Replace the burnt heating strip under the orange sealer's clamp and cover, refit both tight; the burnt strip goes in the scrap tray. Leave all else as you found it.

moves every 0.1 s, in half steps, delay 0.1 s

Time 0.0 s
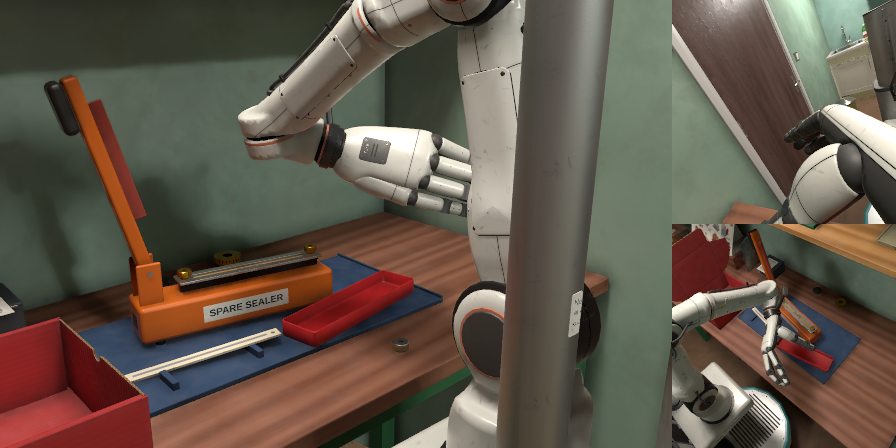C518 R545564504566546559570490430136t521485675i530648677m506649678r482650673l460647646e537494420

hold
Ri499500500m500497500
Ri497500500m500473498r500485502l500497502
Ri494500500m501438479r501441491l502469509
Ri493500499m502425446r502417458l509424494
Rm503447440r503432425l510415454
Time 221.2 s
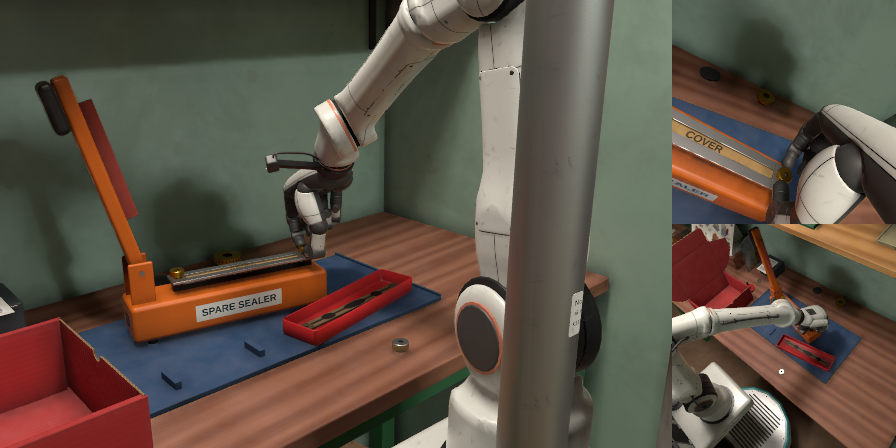C518 R486606529498600503464496593008t524544655i525585657m509561605r486557594l470555585e543493417

Rt501509497i501494497m500500498r500500497l500501498
Rt502516493i503488493m500500495r500500496l501500496
Rt502519492i503484491r500500496l501500496
Rm500500495r500500496l501501496
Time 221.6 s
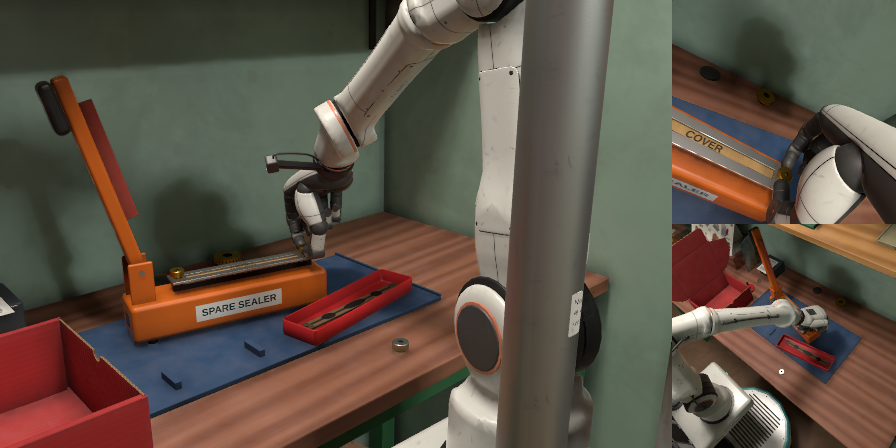C518 R486606529499600503464497593005t525546654i526584656m509562601r486557591l470555582e543493418

R500498500500504500500i503484492m500500496r499500496l501501496
R501498498500514500500m500500496r499500496
R501498498500524500500m500500496r500501496l500501497
R501498498500530500500m500500496r500501496l500501497
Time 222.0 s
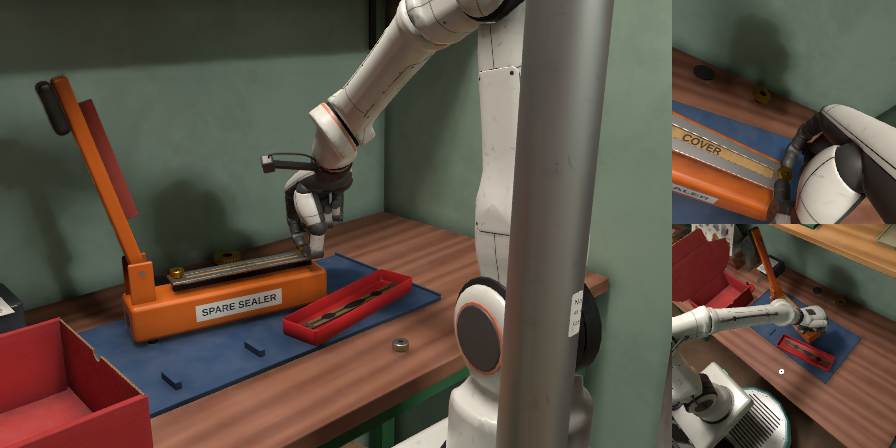C518 R486606529499600503471497596004t524547654i527584656m509562596r486557586l470556577e543493417

R500498500501532498500t503517493m500500496r500501496l500501497
R500498500501534498500m500501496l500501497
R500498500500536500500t505517493i501484492r499502498
R500498500500536500500
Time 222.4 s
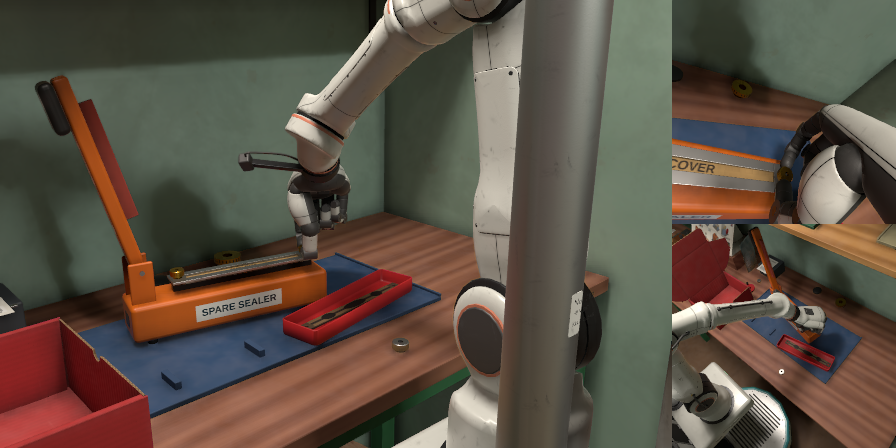C518 R486606529499600503499497600004t521547654i527583656m509562590r486558581l469558573e541493418

R500498500501536498500m500502499r499502498l500501499
R503498499501534498500
R501498498498534499500
R501498498498534499500r500502499
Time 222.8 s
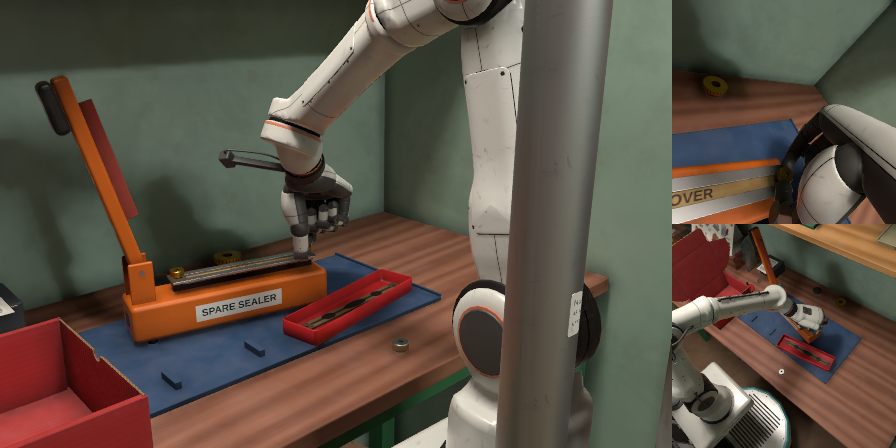C518 R486606529500600504521496598006t522547654i525584656m509564589r485560580l469559572e538494420

R501498498500534500500
R501498498501524498500
hold
R503498499498502499500
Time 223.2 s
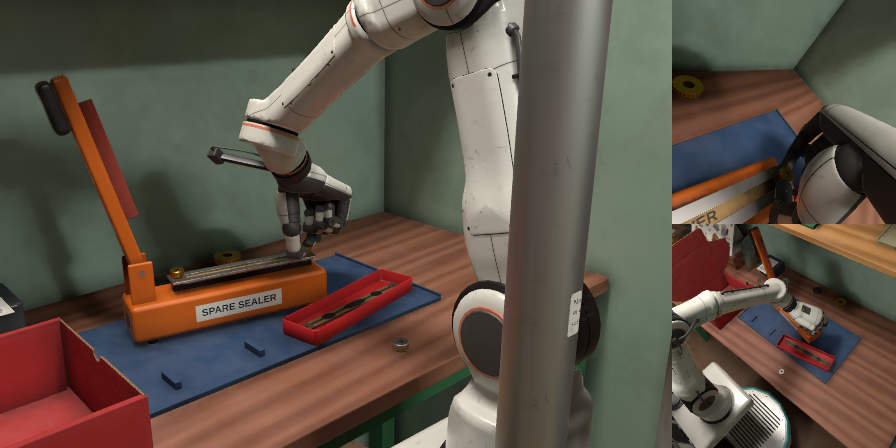C518 R486606529501600504540496591006t521547654i525584656m509564589r486561579l469559572e534495424

Rt507518492
hold
Rt506515493i503486493
Rt502506498i501494498
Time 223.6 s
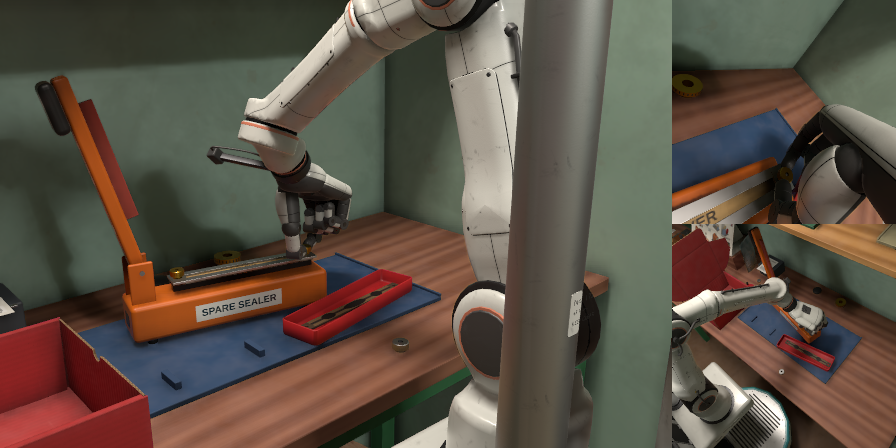C518 R486606529502600503540497591006t523547654i526584656m509564589r486561579l469559572e534495424

Rt499500500i499500500
Rt499499500i499501500
Rt500499500i500502500
Rt501498499i500502499
Rt501496500i500505500m500500501r500500501l500500501
Rt501490500i498512500m500499507r500499502l500499502
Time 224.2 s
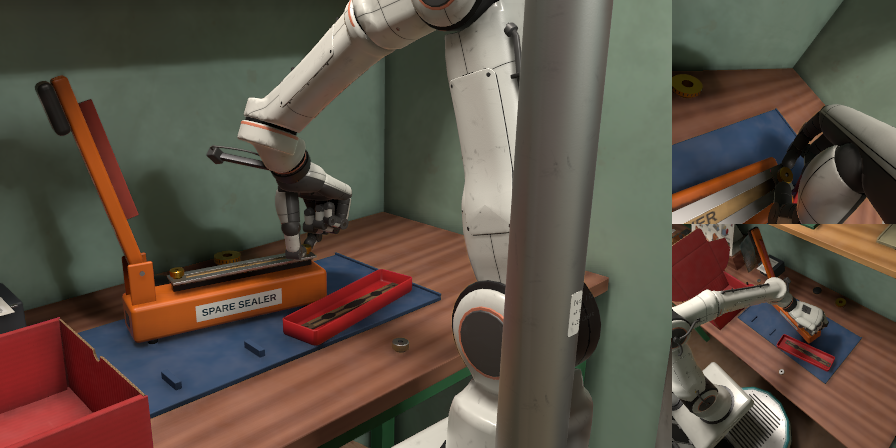C518 R486606529502600503541497591012t522543654i525588656m509564589r486561579l469559572e534495424

Rt501492500i498510500m500499508r500497508l501497507
Rt501495500i499506500m500500508r500498505l501498504
Rt501499501i500501500m500499508r500496506l501498507
Rm500499507r500497505l501499506
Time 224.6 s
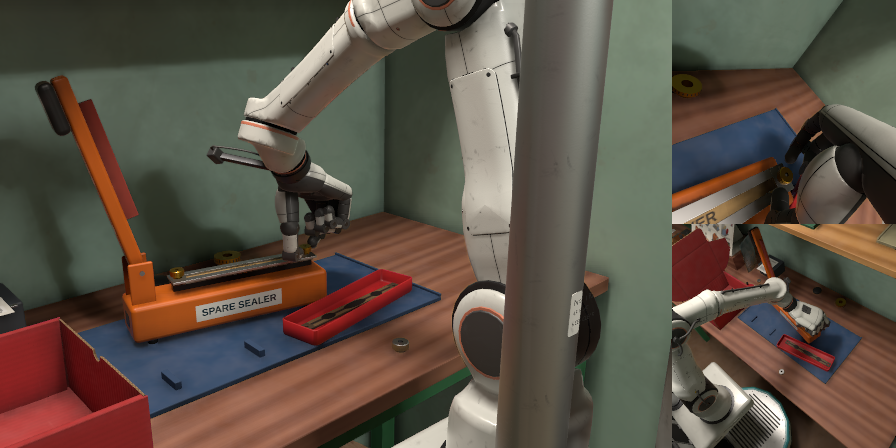C518 R486606529502600503541497591024t523535654i524598656m509563599r486558586l469557578e534495424

Rt501500501l501499506
Rm500499502r500500503
R500498500r500501502
R500488500t501500500r500501502
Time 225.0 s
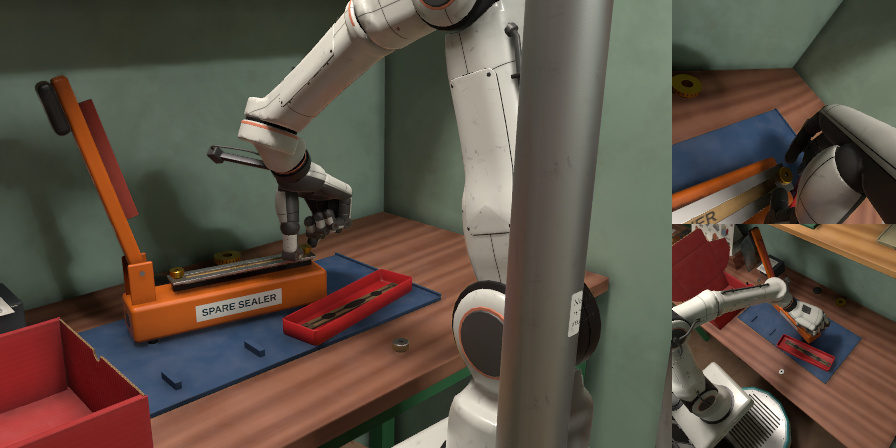C518 R486606529502600503541497591023t523535655i524597656m509562605r486556591l470555584e534495424

R501474498r500501502
R506452499
R513434499
R531432497509496497500
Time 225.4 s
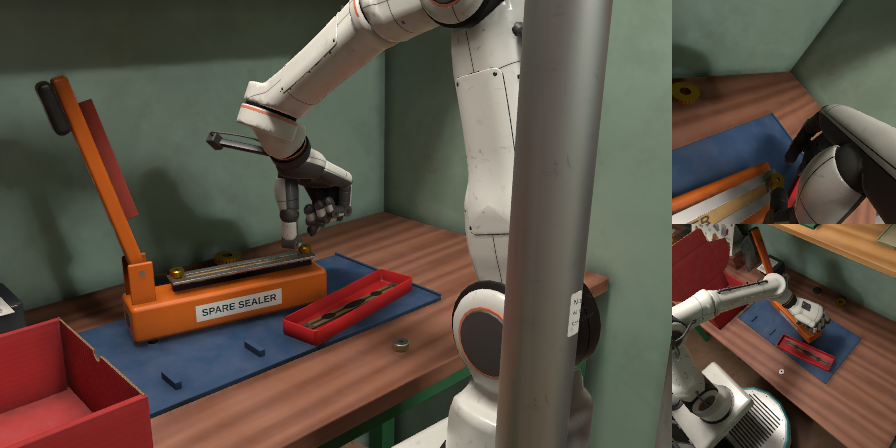C518 R486598529502600503541496591023t524535655i524597656m509561605r486557594l470555585e536494422

R552438494522490493500
R568448492528488490500
R574452494531486489500
R571456494530488491500
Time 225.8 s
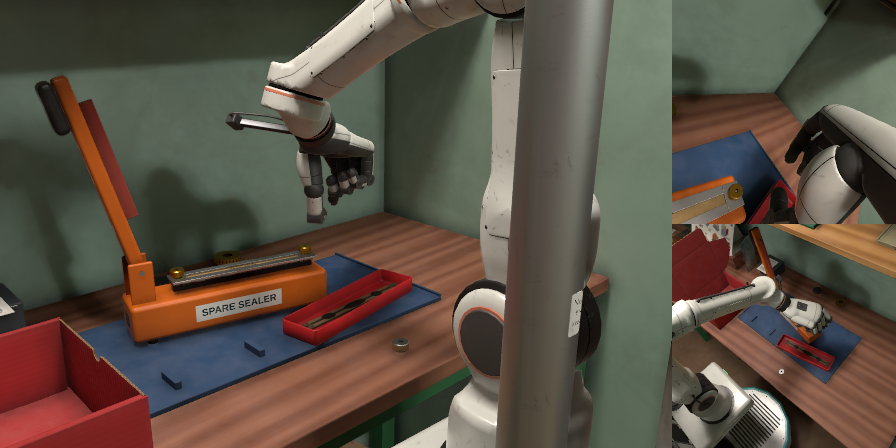C518 R501584529507597523531476592023t524535655i524597656m509561605r486557594l470555585e549492406

R568458495527490492500
R561464495523490491500
R551470495520492492500
R538478497516494494500
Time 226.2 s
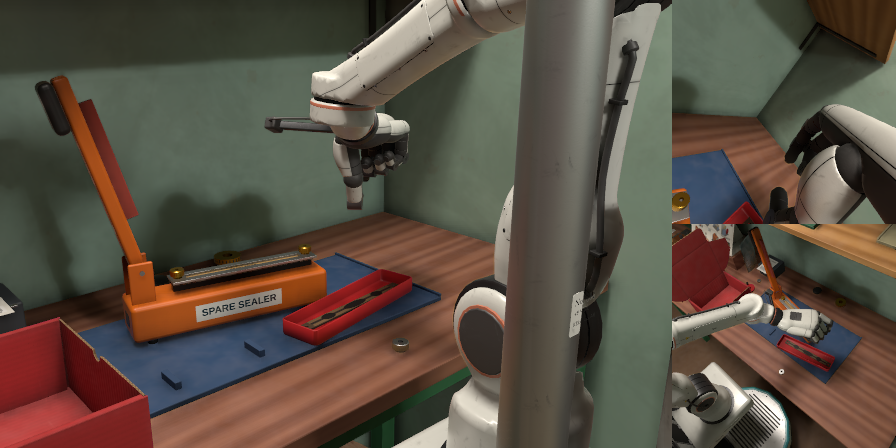C518 R513576529509592539523460589023t524535655i524597656m509561605r486557594l470555585e556493395

R531482497512496496500
R518490498
hold
hold
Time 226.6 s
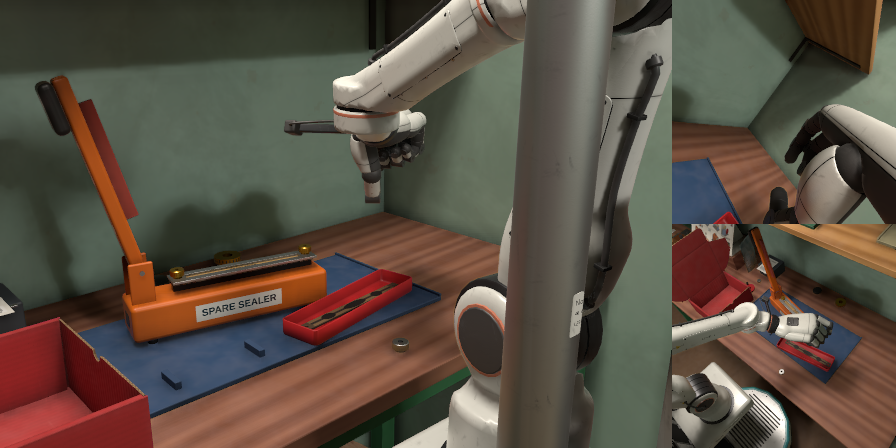C518 R518573528510588546520453586023t524535655i524597656m509561605r486557594l470555585e560495388

hold
hold
hold
hold
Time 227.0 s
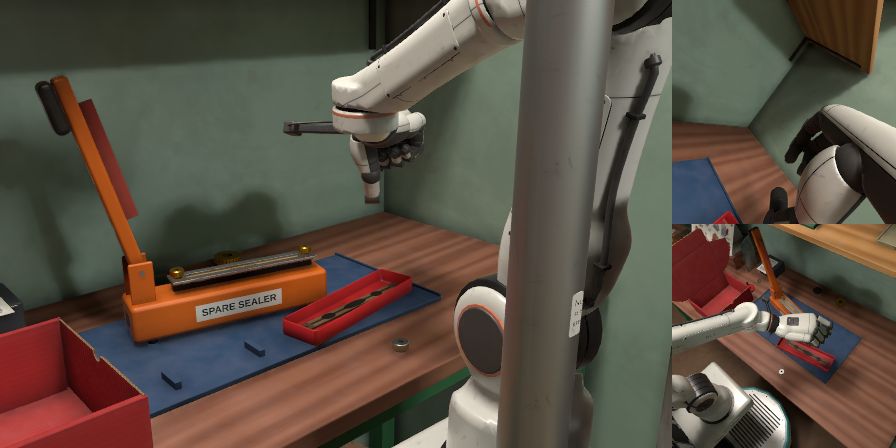C518 R518573528510588545520453586023t524535655i524597656m509561605r486557594l470555585e560495388

hold
hold
hold
hold
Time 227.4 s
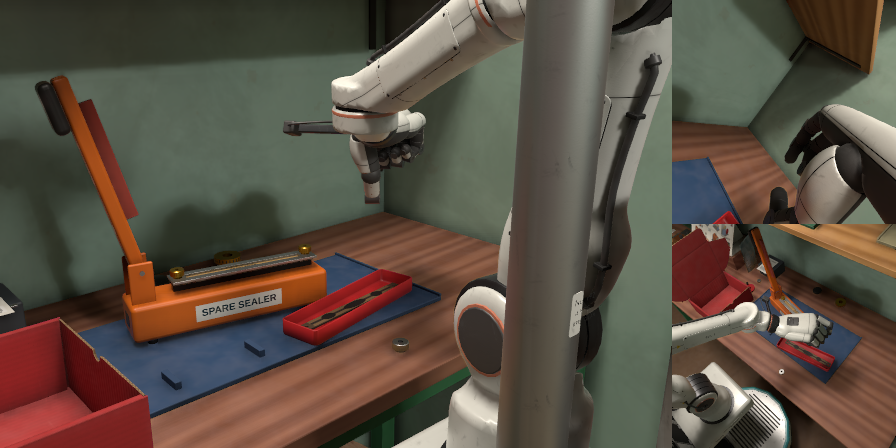C518 R518573528510588545520453586023t524535655i524597656m509561605r486557594l470555585e560495388

done
